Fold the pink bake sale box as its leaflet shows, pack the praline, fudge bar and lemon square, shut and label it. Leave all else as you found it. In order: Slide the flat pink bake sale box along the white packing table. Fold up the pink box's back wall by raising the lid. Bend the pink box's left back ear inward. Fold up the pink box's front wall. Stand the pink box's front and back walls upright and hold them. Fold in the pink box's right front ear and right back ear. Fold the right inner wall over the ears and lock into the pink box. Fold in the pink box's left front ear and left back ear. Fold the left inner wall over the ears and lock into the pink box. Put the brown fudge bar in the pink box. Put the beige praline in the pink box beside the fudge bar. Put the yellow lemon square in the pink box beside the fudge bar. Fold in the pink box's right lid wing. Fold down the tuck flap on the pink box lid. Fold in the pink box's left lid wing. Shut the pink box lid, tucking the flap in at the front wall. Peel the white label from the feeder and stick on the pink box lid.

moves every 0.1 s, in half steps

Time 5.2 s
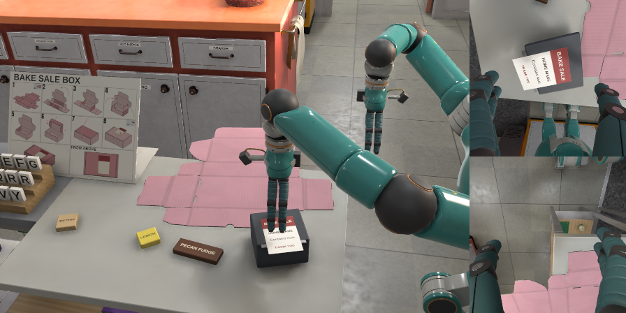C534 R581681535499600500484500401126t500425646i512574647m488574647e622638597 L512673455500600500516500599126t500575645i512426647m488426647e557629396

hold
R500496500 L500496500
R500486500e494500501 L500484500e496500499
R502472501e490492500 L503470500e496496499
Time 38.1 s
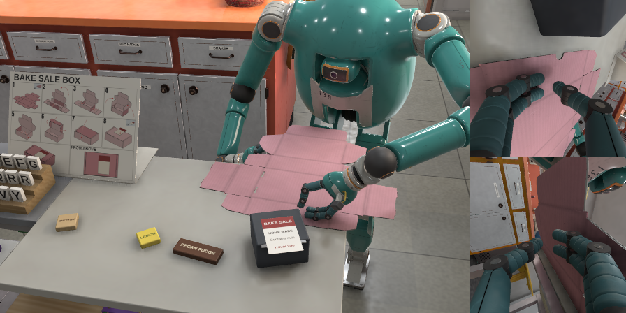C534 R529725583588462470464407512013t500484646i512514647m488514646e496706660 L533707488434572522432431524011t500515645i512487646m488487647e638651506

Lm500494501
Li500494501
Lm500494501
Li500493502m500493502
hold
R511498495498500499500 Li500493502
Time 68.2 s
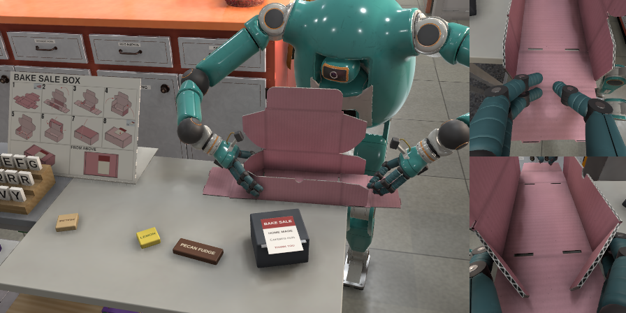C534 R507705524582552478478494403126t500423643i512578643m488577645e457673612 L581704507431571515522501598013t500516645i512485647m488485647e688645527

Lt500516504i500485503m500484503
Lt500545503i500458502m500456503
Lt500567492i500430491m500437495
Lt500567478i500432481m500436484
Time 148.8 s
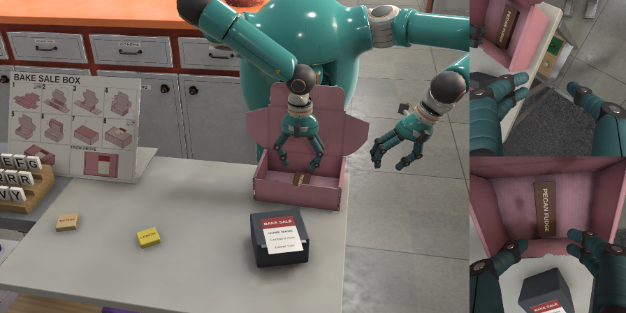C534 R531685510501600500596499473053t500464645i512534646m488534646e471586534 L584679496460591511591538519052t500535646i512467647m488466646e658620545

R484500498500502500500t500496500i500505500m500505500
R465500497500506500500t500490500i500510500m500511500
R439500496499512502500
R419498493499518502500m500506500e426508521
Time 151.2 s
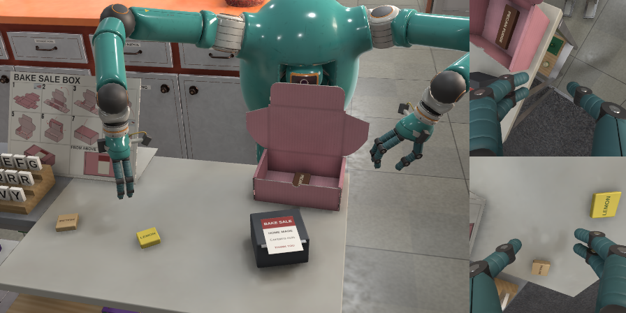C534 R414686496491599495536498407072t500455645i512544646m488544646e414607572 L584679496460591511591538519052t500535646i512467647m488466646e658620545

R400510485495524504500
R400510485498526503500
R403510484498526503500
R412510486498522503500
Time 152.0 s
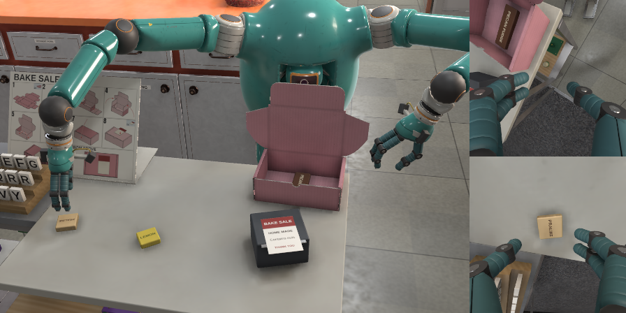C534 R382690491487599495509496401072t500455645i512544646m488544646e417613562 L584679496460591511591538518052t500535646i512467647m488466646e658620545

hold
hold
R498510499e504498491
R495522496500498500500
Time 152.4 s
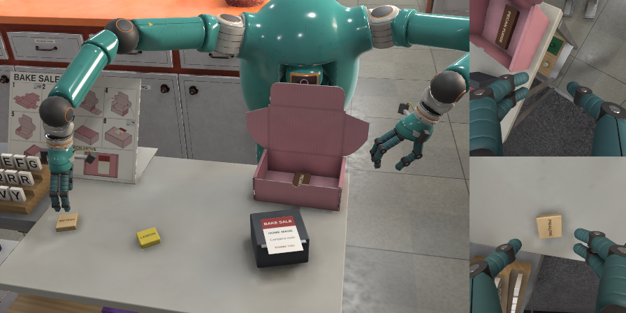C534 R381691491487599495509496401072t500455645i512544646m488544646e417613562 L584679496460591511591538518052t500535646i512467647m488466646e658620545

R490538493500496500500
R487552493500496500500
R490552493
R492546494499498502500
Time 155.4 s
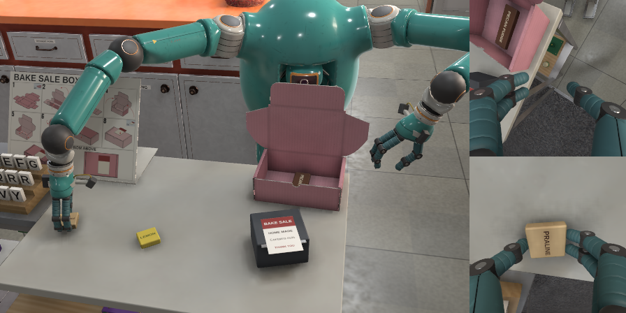C534 R379708489486599494512496401048t500466645i512531646m488531646e419622555 L584679496460591511591538519052t500535646i512467647m488466646e658620545

R510448503
R526440509e490452527
R543442512501502498500
R569456517501506498500
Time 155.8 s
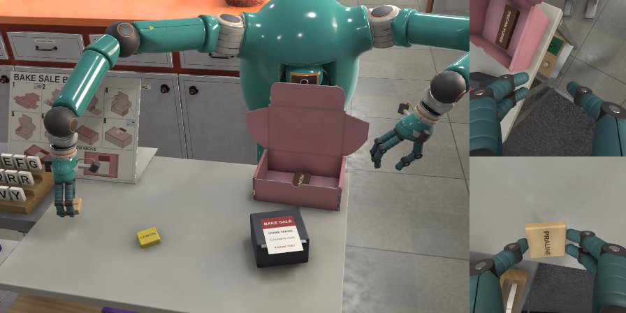C534 R384695491487599494512495401048t500466645i512531646m488531646e417613561 L584679496460591511591538518052t500535646i512467647m488466646e658620545

R589468520501508498500
R601476521500510500500
R604480520500510500500
R608480521503510500500
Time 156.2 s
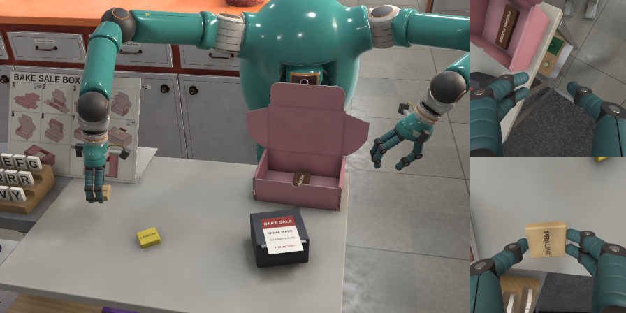C534 R404689495486599494505495400048t500466645i512531646m488531646e414608570 L584679496460591511591538519052t500535646i512467647m488466646e658620545

R608480521503510500500
R608480521501510498500
R607480523501510498500
R605480521501510498500
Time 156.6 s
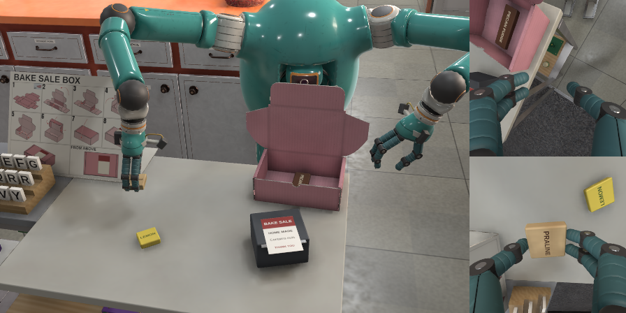C534 R427685500486599496498496400048t500466645i512531646m488531646e414606572 L584679496460591511591538518052t500535646i512467647m488466646e658620545

R608480521500510500500
R606484520500508500500e519480474
R606488520501508498500
R608492518501510498500
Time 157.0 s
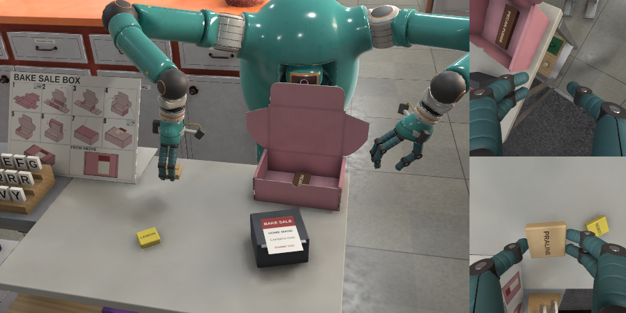C534 R451681505485599497491495400048t500466645i512531646m488531646e418602566 L584679496460591511591538518052t500535646i512467647m488466646e658620545

R609498519501510498500
R608500518500508500500
R609502517500508500500e553478440
R609502517501508498500
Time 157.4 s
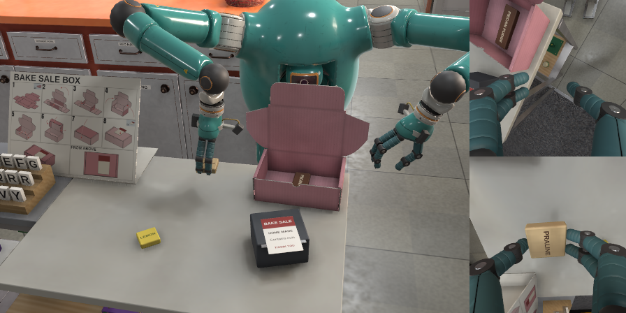C534 R474681509485599498485495401048t500466645i512531646m488531646e427599555 L584679496460591511591538518052t500535646i512467647m488466646e658620545

R609502517501508498500
R608502518500508500500
R608502518500508500500e577482444
R609502517498508499500
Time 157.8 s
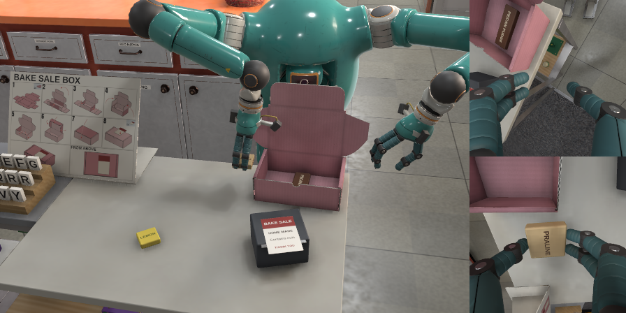C534 R498682513485599499479496402048t500466645i512531646m488531646e442595542 L584679496460591511591538518052t500535646i512467647m488466646e658620545

R603504518498508499500
R588510519501508498500
R568516522501506498500
R540518519
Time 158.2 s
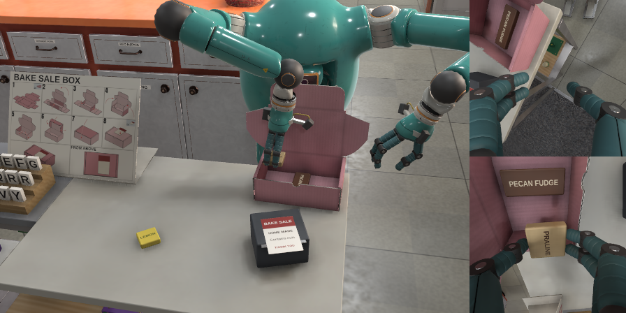C534 R517684518485599500474496404048t500466645i512531646m488531646e458595533 L584679496460591511591538519052t500535646i512467647m488466646e658620545

R518516513
R505510506e508496499
Re504496501
hold
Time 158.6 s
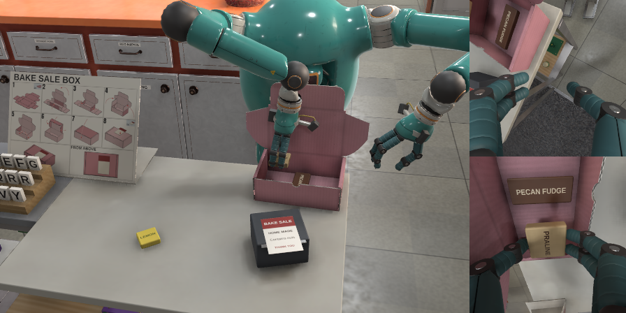C534 R519686520486599500474496404048t500466645i512531646m488531646e461595532 L584679496460591511591538518052t500535646i512467647m488466646e658620545

hold
R500508500
R502518501
R502532501
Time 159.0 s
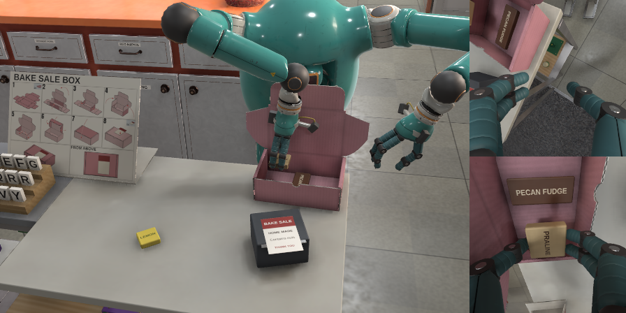C534 R520688520486599500474496404048t500466645i512531646m488531646e461596531 L584679496460591511591538518052t500535646i512467647m488466646e658620545

R500544500
R499552502
R500554500
R500550500e519524487
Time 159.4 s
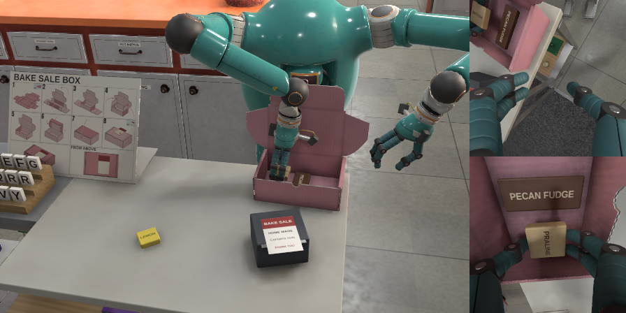C534 R520698520486599500474496404048t500466645i512531646m488531646e463602528 L584679496460591511591538519052t500535646i512467647m488466646e658620545

R498544499e517518490
R501532498e509520491
R500524500e505518494
R500512500
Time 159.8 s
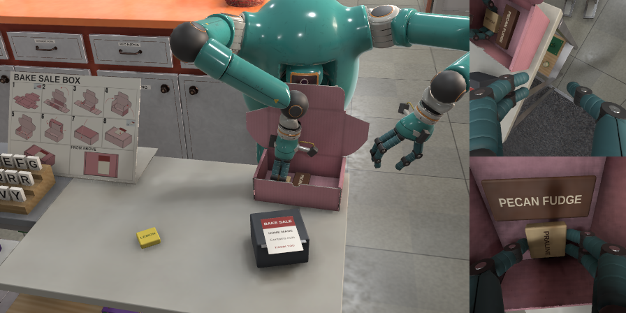C534 R520706520486599500474496404048t500466645i512531646m488531646e465606526 L584679496460591511591538518052t500535646i512467647m488466646e658619545

R499510502499500502500
hold
hold
hold
R500498500t500504500i500498500m500498500
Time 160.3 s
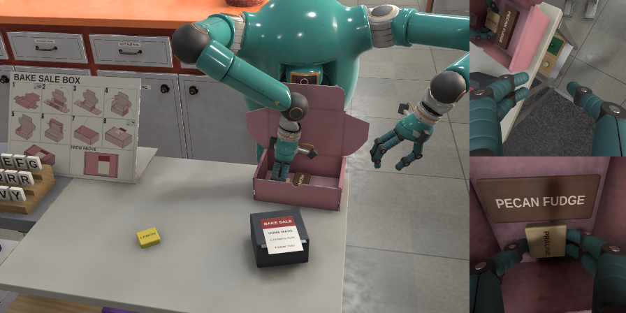C534 R520707520485599499474496404048t500466645i512531646m488531646e466607526 L584679496460591511591538518052t500535646i512467647m488466646e658620545

R500496500t500501500i500499500m500499500
R500492500t500499500i500502500m500502500
R500488500t500497500i500503500m500503500
R500476500t500496500i500504500m500504500
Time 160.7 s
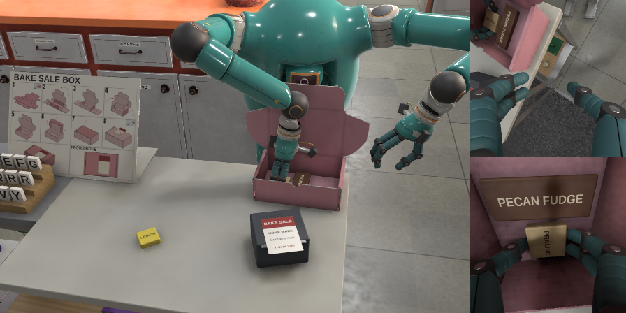C534 R520706520485599499474496404052t500464646i512533646m488533646e465606526 L584679496460591511591538518052t500535646i512467647m488466646e658620545

R500460500t500496500i500505500m500505500
R500440497
R498424496i500503500
R500424497
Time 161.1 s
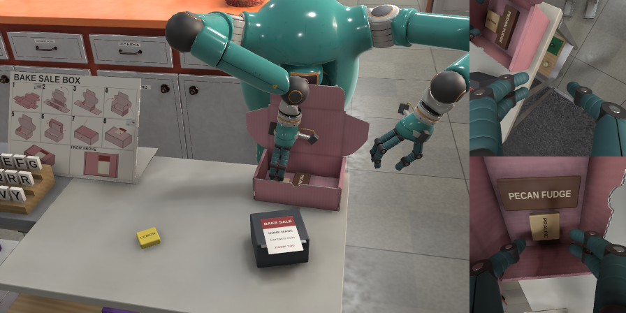C534 R519694520485599499474495404060t500461646i512537646m488538646e462599529 L584679496460591511591538518052t500535646i512467647m488466646e658620545

R500436497e489466519
R500464497e493476513
hold
hold
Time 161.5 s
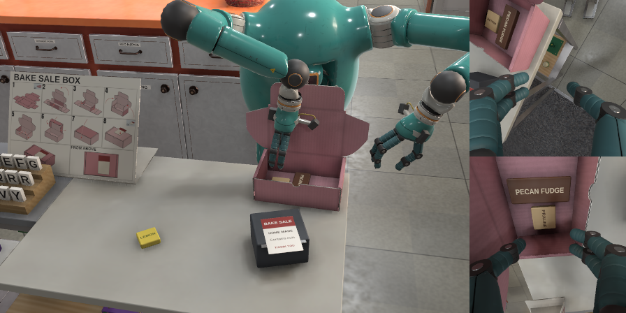C534 R519685519485599499474495404060t500461646i512538646m488538646e461594532 L584679496460591511591538518052t500535646i512467647m488466646e658620545

R500500500
R498500499t500496500i500504500m500504500
R486498492501498498500t500494500i500506500m500507500
R468498487501494498500i500506500
R443498476501486496500
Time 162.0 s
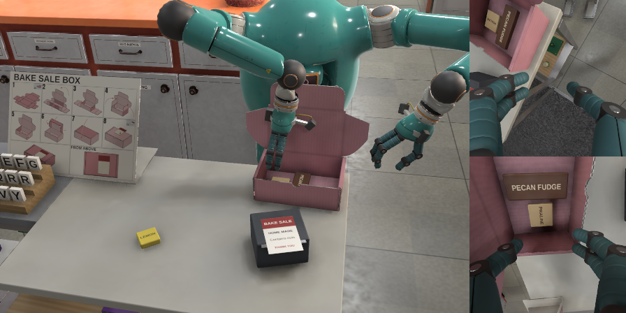C534 R516684517486599499476496403070t500456646i512543646m488543646e457595533 L584679496460591511591538518052t500535646i512467647m488466646e658620545

R422496468501482496500
R406494462501478496500t500499500e420508543
R403494460501478496500e425510547
R403494457502478494500e429516547
